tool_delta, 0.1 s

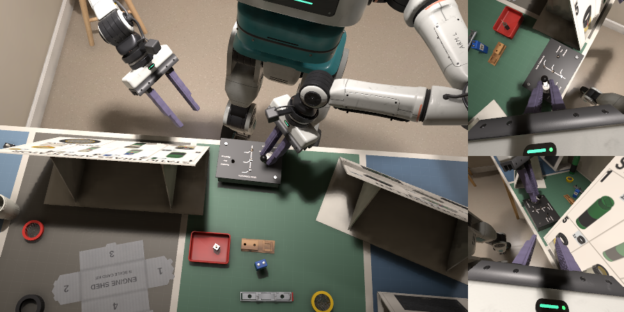R -123 898 468, 53 72 -45, -65 0 -76, 50. L 87 949 375, -31 93 -20, -53 0 85, 18. Base. Camera 1023, 0 93 37, 100 0 0

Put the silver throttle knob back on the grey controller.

R500500500500500500500 L500500502500500500482 B500500500
